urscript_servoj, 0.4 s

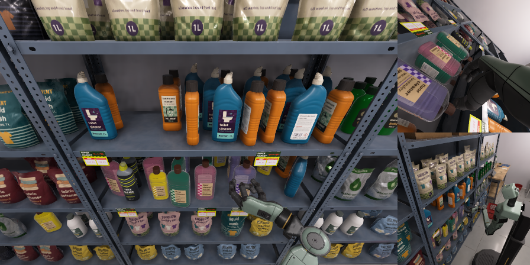R joints 51 13 112 94 -93 -146, 564 -186 994, 99 12 4, -12 99 0, 63, tips 19 15 149, 31 97 150, 8 97 150, -13 48 80. Torso joints 509. Base. Head 0 31. Camera 120 0 1513, 85 0 -52, 0 -100 0
servoj([0.8928, 0.2305, 1.9599, 1.6486, -1.6197, -2.5446])
rq_move(116)
set_thumb([0.019, 0.015, 0.149])
set_index([0.031, 0.097, 0.150])
set_middle([0.008, 0.097, 0.150])
set_ring([-0.013, 0.048, 0.080])
set_torso([0.509])
set_base([0.000, 0.000, 0.0000])
set_head([-0.0003, 0.5495])

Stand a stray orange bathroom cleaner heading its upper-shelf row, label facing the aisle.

servoj([0.9982, 0.4211, 1.6575, 1.7083, -1.7447, -2.6433])
set_middle([0.008, 0.098, 0.150])
set_ring([-0.014, 0.048, 0.080])
